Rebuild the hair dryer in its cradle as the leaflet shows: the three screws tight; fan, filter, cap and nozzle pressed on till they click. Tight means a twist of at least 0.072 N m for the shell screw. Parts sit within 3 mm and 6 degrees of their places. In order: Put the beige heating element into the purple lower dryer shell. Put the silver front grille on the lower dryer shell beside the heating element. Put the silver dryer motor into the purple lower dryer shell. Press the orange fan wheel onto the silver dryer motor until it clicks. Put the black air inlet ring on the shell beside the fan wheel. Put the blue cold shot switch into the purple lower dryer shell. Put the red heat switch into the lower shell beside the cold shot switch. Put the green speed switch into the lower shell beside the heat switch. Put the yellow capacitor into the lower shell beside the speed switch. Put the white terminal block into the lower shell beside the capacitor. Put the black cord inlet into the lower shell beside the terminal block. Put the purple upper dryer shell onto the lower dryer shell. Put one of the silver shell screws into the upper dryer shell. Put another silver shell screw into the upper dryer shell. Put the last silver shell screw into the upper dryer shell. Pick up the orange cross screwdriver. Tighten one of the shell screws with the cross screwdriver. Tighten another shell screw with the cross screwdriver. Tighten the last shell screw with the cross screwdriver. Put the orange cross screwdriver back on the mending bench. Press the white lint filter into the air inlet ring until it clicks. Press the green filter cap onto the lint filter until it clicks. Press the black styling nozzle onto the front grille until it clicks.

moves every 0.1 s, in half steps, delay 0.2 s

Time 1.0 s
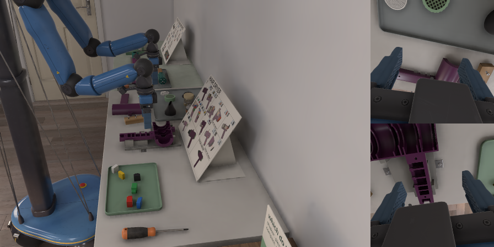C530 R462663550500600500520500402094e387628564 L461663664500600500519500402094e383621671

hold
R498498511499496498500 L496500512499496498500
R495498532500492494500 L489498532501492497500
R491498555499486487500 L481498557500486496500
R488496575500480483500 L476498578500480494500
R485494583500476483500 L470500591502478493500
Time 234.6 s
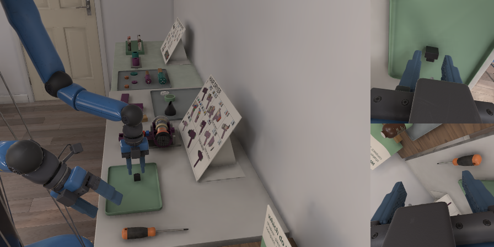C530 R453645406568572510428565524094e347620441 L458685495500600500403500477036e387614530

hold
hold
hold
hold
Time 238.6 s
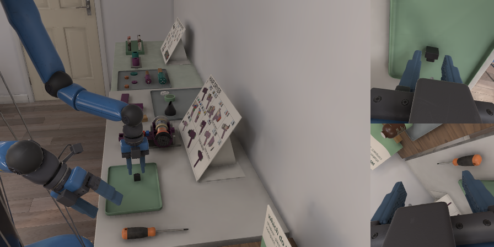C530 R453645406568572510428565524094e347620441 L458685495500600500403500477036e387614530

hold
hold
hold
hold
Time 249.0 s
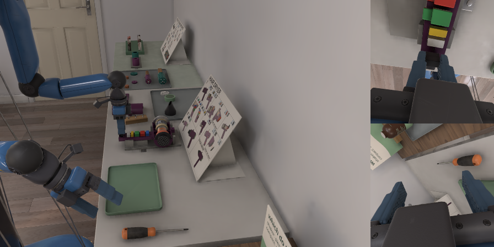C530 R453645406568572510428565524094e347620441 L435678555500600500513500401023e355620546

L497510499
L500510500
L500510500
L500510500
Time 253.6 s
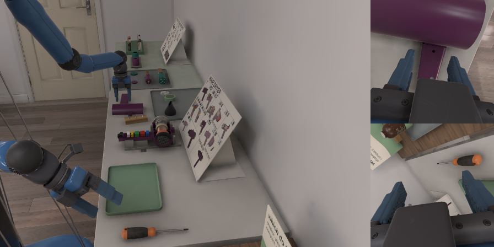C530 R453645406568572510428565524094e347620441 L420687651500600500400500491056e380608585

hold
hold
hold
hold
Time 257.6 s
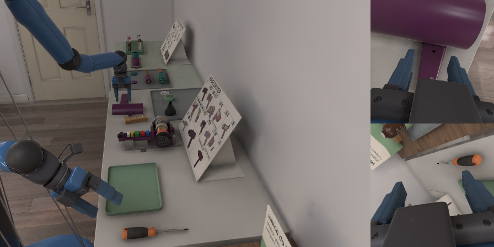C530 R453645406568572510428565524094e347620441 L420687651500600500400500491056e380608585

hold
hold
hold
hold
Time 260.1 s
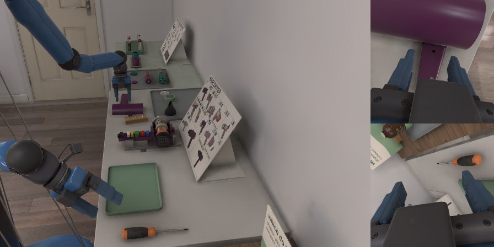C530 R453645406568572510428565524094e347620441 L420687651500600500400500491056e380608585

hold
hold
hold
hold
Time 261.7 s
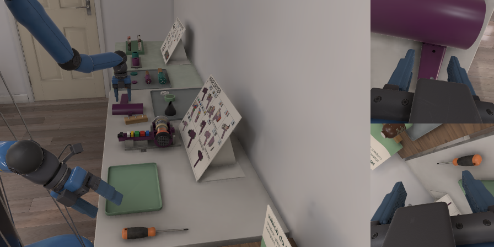C530 R453645406568572510428565524094e347620441 L420687651500600500400500491056e380608585

hold
hold
hold
L499518503
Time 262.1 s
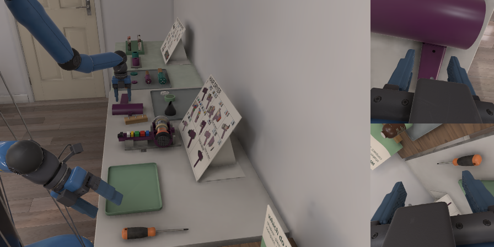C530 R453645406568572510428565524094e347620441 L420687651500600500400500491056e380608585

L498536505
L498536505500502500500
L499526503
L500512500
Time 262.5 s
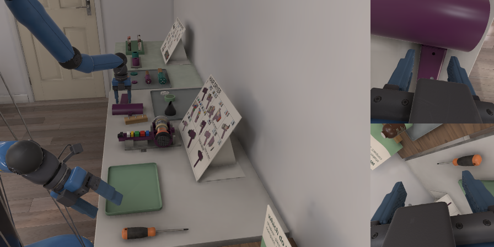C530 R453645406568572510428565524094e347620441 L420692652500600499400500492056e382606588

hold
hold
hold
hold
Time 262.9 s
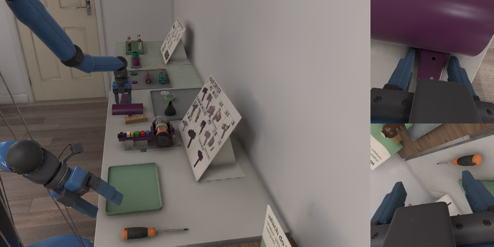C530 R453645406568572510428565524094e347620441 L420695652500600500400500492056e382605589

hold
hold
hold
hold
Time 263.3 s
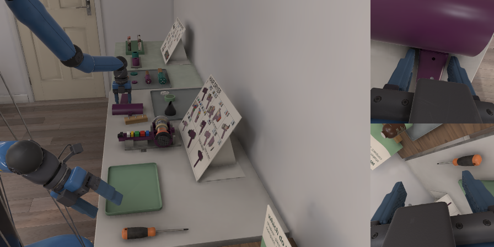C530 R453645406568572510428565524094e347620441 L420695652500600500400500492056e382605589

hold
hold
L500500500
hold
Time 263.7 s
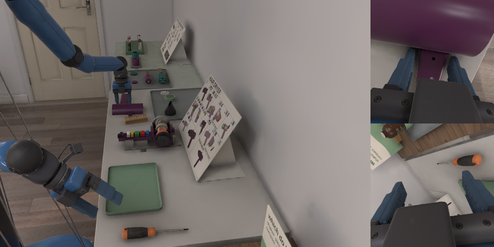C530 R453645406568572510428565524094e347620441 L420695652500600500400500492056e382605589

hold
hold
hold
hold
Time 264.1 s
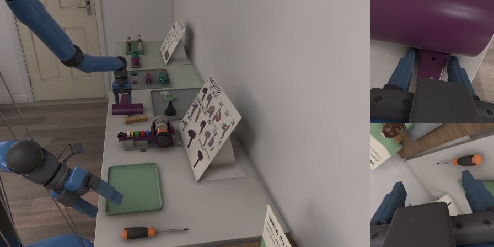C530 R453645406568572510428565524094e347620441 L420695652500600500400500492056e382605589

hold
hold
hold
hold
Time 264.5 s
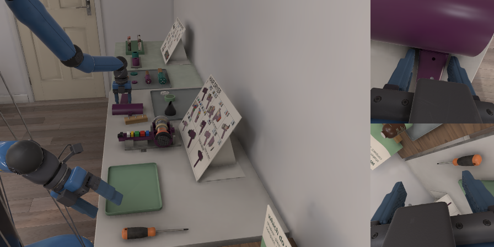C530 R453645406568572510428565524094e347620441 L420695652500600500400500492056e382605589

hold
hold
hold
hold
hold
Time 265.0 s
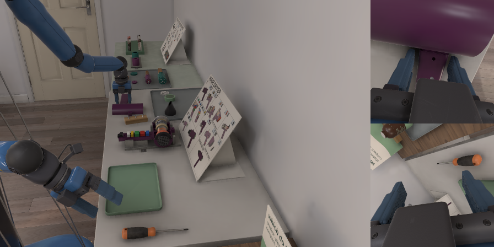C530 R453645406568572510428565524094e347620441 L420695652500600500400500492056e382605589

hold
L500500500500500500460
L500500500500500500460
L500498500500500500460
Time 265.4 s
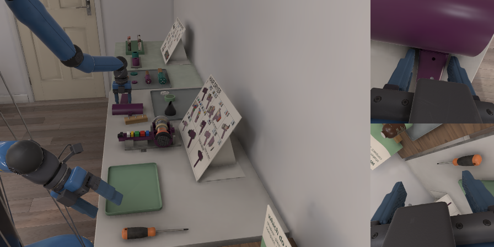C530 R453645406568572510428565524094e347620441 L420695652500600500400500492056e382605589

hold
L499500498500500500460
L500500500500500500490
L500490500500500500490
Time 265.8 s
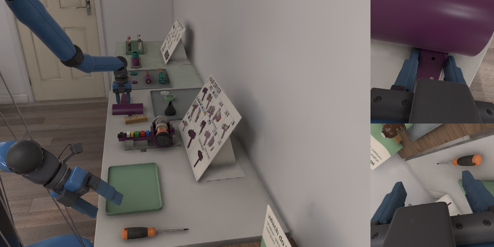C530 R453645406568572510428565524094e347620441 L420695652500600500400500492044e382605589

L500470500500500500490
L506452487500494500500
L515442462500484500500
L525442437498474501500
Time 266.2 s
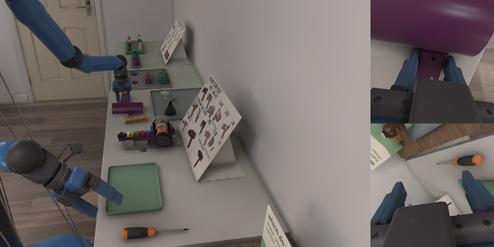C530 R453645406568572510428565524094e347620441 L420690652500600500400500492044e380608586

L531448419498466501500
L536456409498460501500
L539466406498458501500
L540472403498458501500
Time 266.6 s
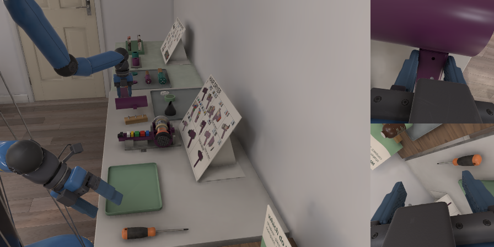C530 R453645406568572510428565524094e347620441 L426678638500600500405500470044e377614573

L541476401500458500500
L541478401500458500500
L541480401498458501500
L541482401497456499500
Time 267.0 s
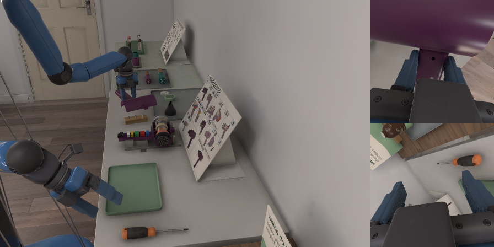C530 R453645406568572510428565524094e347620441 L435672616500600501419500442044e375617562

L541486401497456499500
L541486401498456501500
L541488401498456501500
L541490401500458500500
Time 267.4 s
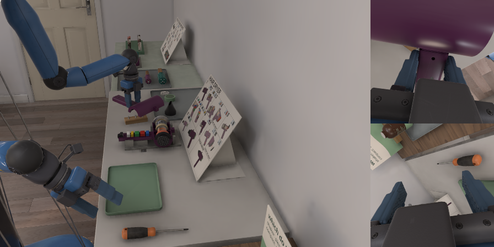C530 R453645406568572510428565524094e347620441 L444669595500600500442500418044e375618555

L540492399500458500500
L542496398497456499500
L543500400497456499500
L542506403498458501500
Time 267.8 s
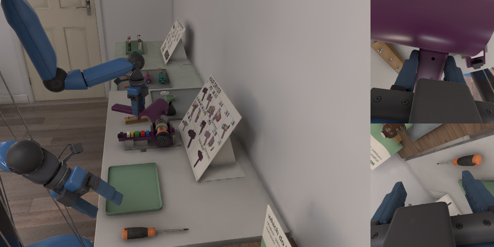C530 R453645406568572510428565524094e347620441 L453667573500600501471501404044e377618551

L539512406498460501500
L534516421499464498500
L525512441499474498500
L514506463500484500500
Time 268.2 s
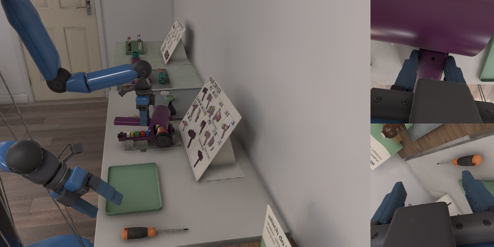C530 R453645406568572510428565524094e347620441 L462669553500600500502500400044e383616547

L507502484
hold
hold
hold
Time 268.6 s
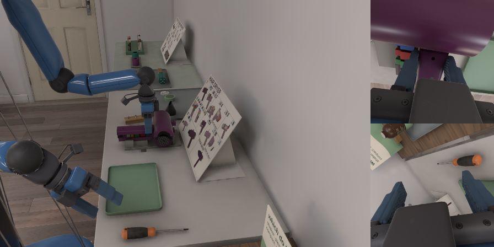C530 R453645406568572510428565524094e347620441 L465670546500600500512500401044e385616546

hold
hold
hold
hold
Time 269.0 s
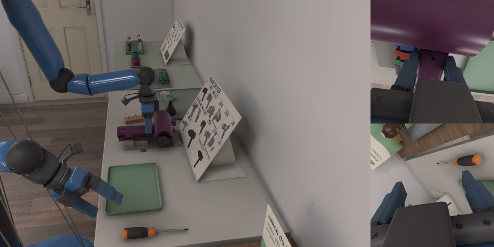C530 R453645406568572510428565524094e347620441 L465670546500600500512500401044e385616546

hold
hold
hold
hold
